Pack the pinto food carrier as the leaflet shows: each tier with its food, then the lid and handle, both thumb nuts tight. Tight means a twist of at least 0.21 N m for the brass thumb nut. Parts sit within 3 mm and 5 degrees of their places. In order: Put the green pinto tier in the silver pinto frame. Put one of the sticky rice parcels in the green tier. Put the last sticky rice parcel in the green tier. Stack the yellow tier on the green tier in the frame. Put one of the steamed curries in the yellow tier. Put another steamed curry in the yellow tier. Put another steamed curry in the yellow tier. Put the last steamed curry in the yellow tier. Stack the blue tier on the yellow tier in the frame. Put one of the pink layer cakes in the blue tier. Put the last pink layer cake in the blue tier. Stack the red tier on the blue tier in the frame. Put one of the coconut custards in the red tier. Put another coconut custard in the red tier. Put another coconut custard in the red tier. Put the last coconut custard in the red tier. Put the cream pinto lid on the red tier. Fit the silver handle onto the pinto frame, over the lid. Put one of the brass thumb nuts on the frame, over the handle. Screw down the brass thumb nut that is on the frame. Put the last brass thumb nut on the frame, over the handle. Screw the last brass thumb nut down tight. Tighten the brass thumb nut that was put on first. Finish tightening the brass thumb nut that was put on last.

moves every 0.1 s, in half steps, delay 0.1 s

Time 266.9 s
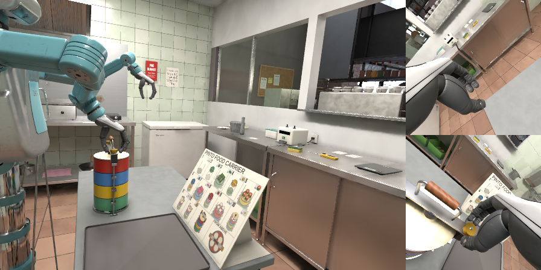C510 R415560477500600500589500545034t514522624i524571625m506571625e422485403 L419509590500600500411500455028t515475625i521432626m504431625e331490589

R500498500500422500500t501500500
R501498502501428502500e485478454
R501500502501454502500
R500500500
R502500499502498499500
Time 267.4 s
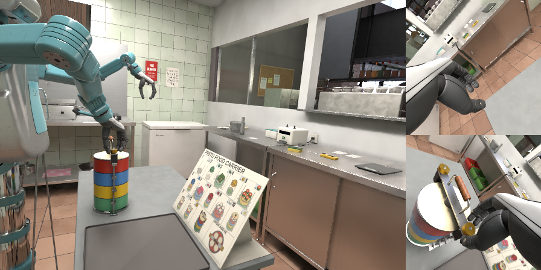C510 R415560477500600500546500589034t515522624i524571625m506572625e419479391 L419509590500600500411500455028t515475625i521432626m504431625e331490589

R500500500
hold
hold
hold
R499500498498500501500t500503500i500499500m500498500
Rt500505500i500496500m500495500
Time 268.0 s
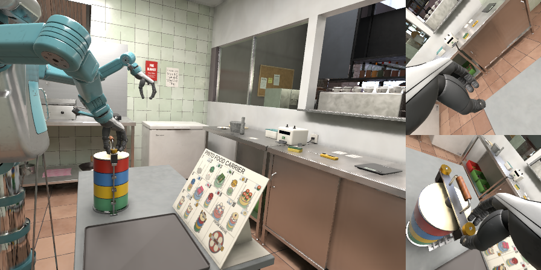C510 R415560476500600501546500589034t515522624i524571625m506572625e419480390 L419509590500600500411500455028t515475625i521432626m504431625e331490589

hold
Rt500504500m500495500
Rt500504500i500497500m500495500
Rt500504500i500497500m500495500
Rt500499500i500497501m501500500
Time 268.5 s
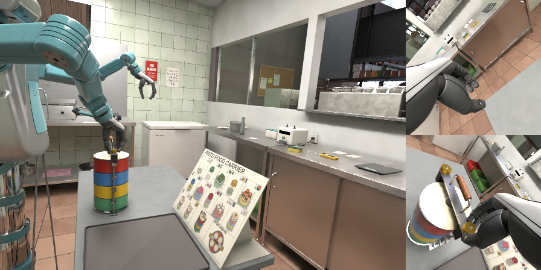C510 R415560476500600500546500589022t515528625i524566625m506565626e419479390 L419509590500600500411500455028t515475625i521432626m504431625e331490589

Ri500496501
Rt500507498i500499499m500496498
Rt501519494i499493497m499490496
Rt501520494i499493497m499490496
Rt502521493i499491497m499489496
Rt502522493m500488496
Ri498491497
R500500500500506500500
R500500500500532500500m499488495
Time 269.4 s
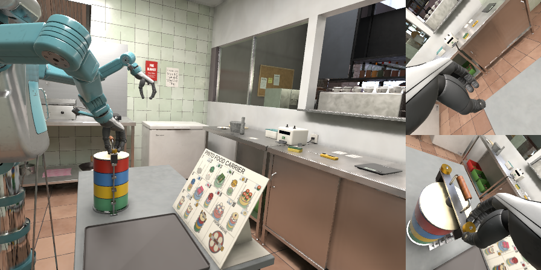C510 R415560476500600500546500589019t516530624i524564625m507564625e419480390 L419509590500600500411500455028t515475625i521432626m504431625e331490589

R500500500500562500500
R502500499500576500500t503524491i499490497m499486494
R502500499500574500500t506527490i498488496m500485493e513530556
R502498499499548498500t509529488i497487495m500483492
Rt510530488m499486493
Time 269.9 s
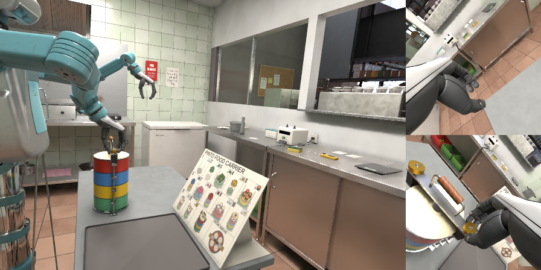C510 R415560476499600500583501556017t510531623i525563625m506562625e421487398 L419509590500600500411500455028t515475625i521432626m504431625e331490589

hold
R500498500500500500500t512530488
hold
hold
hold
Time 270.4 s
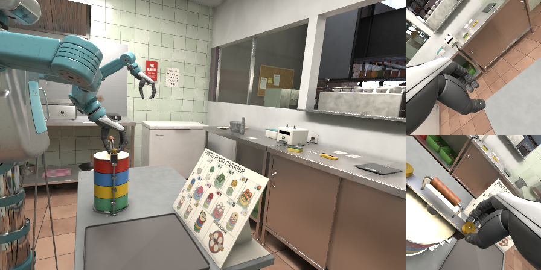C510 R415560476500600500587500550016t510531623i524563624m506562624e421487400 L419509590500600500411500455028t515475625i521432626m504431625e331490589

Rt513530488
Rt507516495i499493498m500493497
Rt499500500i500499500m500499500
Rt500499500i500501500m500501500
Rt500499500i500502500m500502500
Rt501499500i500502500m500502500
Rt501498500i500503500m500503500
Rt503493500i500506500m500506500
Rt505493500
Rt504495500i500503500m500504500
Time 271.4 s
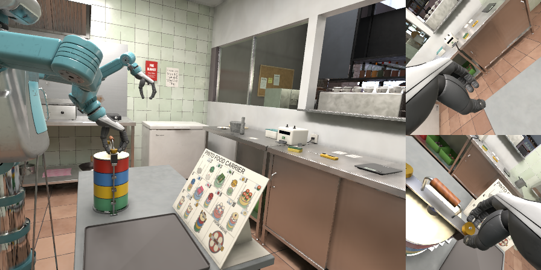C510 R415559476500600500587500550029t511525624i524569625m506568625e421487400 L419509590500600500411500455028t515475625i521432626m504431625e331490589

Rt503499501i500501501
R500502500500486500500
R500502500500460500500
R500500500500456500500t501500500
R500498500500476500500
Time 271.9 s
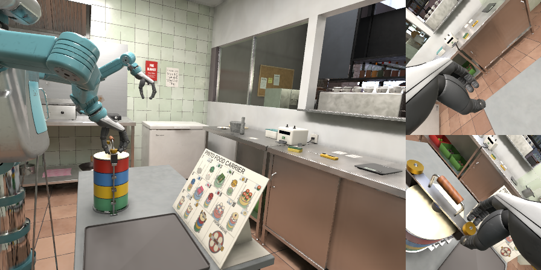C510 R415560476500600500575500567034t515522625i524571626m506571625e420486395 L419509590500600500411500455028t515475625i521432626m504431625e331490589

hold
hold
hold
hold
R500500500t500503500i499496500m500498501
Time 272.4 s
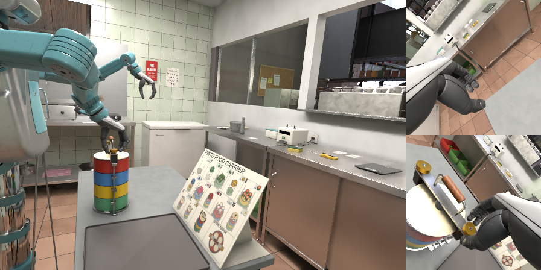C510 R415560476500600500573500569034t515522625i524571626m506571625e420485394 L419509590500600500411500455028t515475625i521432626m504431625e331490589

Rt500506500i499494500m500496501
Ri500494500m500495500
Rt500505500i500494500m500494500
Rt500505500i500494500m500494500
Rt500500499i500499500m500495500
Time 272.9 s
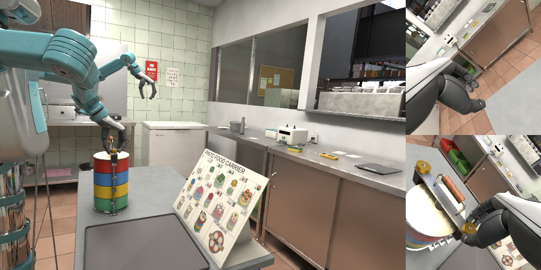C510 R415560476500600500573500569023t515527625i524565626m506565626e420485395 L419509590500600500411500455028t515475625i521432626m504431625e331490589

Rt500502499i500497499m500499499
Rt501514496i499491497m500495497
Rt502526492i498486496m500490495
Rt502524492i498487496
Rt503524492i497486496m500490496
Ri497486495
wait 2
R500500500500504500500e502494508
R500500500500532500500e508506529
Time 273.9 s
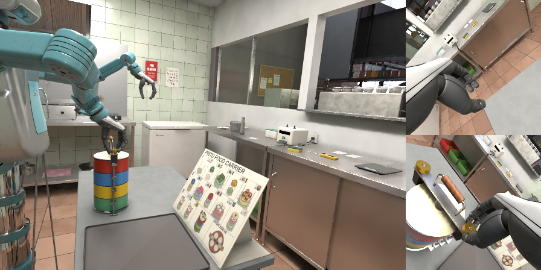C510 R415560476500600500573500568018t515529624i524563626m506562625e420485394 L419509590500600500411500455028t515475625i521432626m504431625e331490589

R500500500500562500500
R500500500500576500500
R500500500500574500500t507525491m499488495e509526570
R500500500500548500500t511528489i497486495m499486494
Rt514531487i497485494m498484492
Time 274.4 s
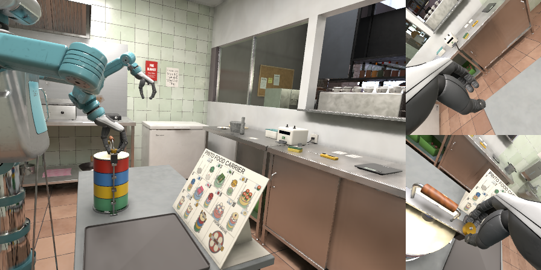C510 R415560477500600501598500521017t507530623i524561625m507564625e422491409 L419509590500600500411500455028t515475625i521432626m504431625e331490589

Rt516531487
Rt517531487
Rm500485493
Rt516530488i496483494m501487495
hold
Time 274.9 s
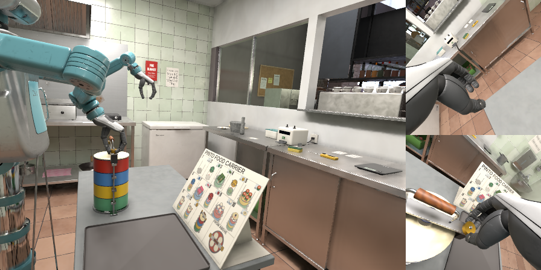C510 R415560476500600500598500518015t509531623i525562625m505561624e422491409 L419509590500600500411500455028t515475625i521432626m504431625e331490589

Rt516530487i496482493
R501500502500500500500
Rt517530487m499487494
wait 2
Rt514526490i496483494m500491496
Rt507511497i498493498m500496498
Rt500499500i500501500m500501500
Rt500499500m500502500
Rt501499500i500502500m500502500
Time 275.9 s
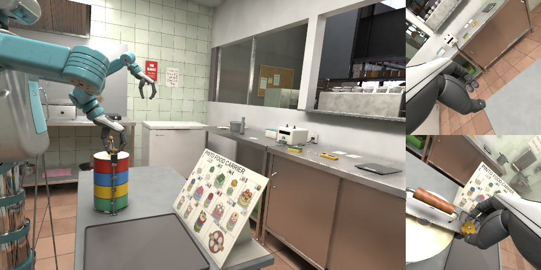C510 R415560476500600500598500518018t509529624i526564626m505561624e422491409 L419509590500600500411500455028t515475625i521432626m504431625e331490589

Rt501499500i500502500m500502500
Rt502496500i500505500m500505500
Rt504492500i499507499m501510500
Rt506492501i498505500m502510501
Rt504497501i498503500m501505501
R499500498500498500500
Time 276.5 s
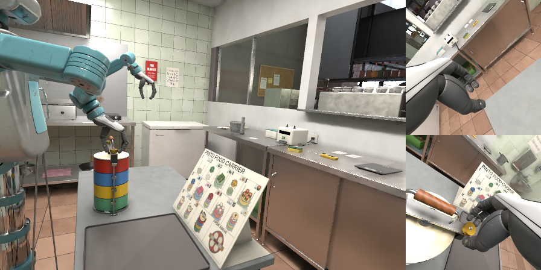C510 R415560476500600500598500518034t513522624i525571625m506571625e422491409 L419509590500600500411500455028t515475625i521432626m504431625e331490589

R500500500500468500500m500499500
R501500502500428500500
R500500500500404500500e485462417
R499498498500400500500
R500498500502430499500
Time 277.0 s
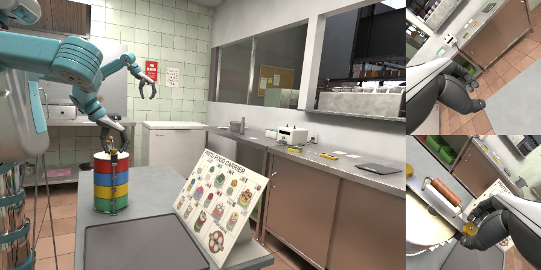C510 R415560476500600500582500557035t514522625i524572625m506572625e421487398 L419509590500600500411500455028t515475625i521432626m504431625e331490589

R501498502502470499500
hold
hold
hold
Rt501504500i500497500m500497500
Rt501506500i500495500m500495500
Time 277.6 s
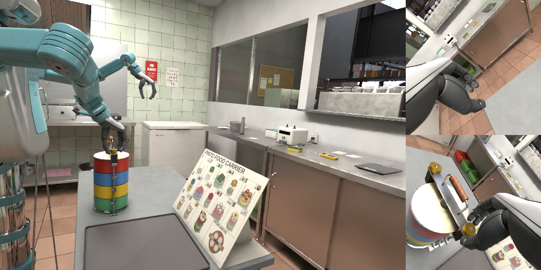C510 R415560477500600500560500580035t514522625i524572625m506572625e419483392 L419509590500600500411500455028t515475625i521432626m504431625e331490589

Ri500495500m500495500
Rt500505500i500494500m500495500
Rt500501500i500495500m500495500
Ri500494500m500495500
Rt500502500i500499500m500499500
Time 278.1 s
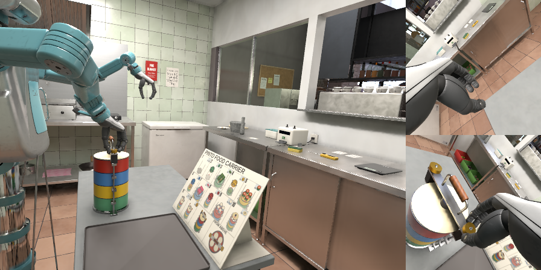C510 R415559477500600500560500580022t515527625i524563626m506564626e419483392 L419509590500600500411500455028t515475625i521432626m504431625e331490589

Rt501514496i499495498m500495497
Rt502527491i498490496m500490495
Rt503534486i497485494m499486493
Rt503531487m499485494
Rt503531487i497485494m499485493
hold
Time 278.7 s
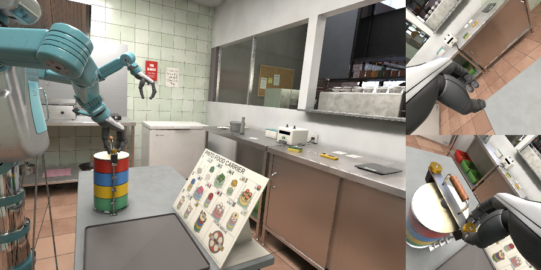C510 R414560476500600500560500580018t515530624i524562625m505563625e419483392 L419509590500600500411500455028t515475625i521432626m504431625e331490589

hold
R502500501500504500500
R502500501500532500500e508508521
R502500501500562500500
R504500501500576500500
R504498499500574500500e512524565
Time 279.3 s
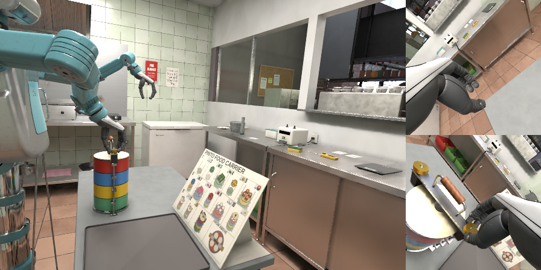C510 R414560477499600500584500554017t508531623i524561624m505564625e421487399 L419509590500600500411500455028t515475625i521432626m504431625e331490589

R505498496499550498500t512531488
hold
Rt515531487m500486494
R502498499498502501500
hold
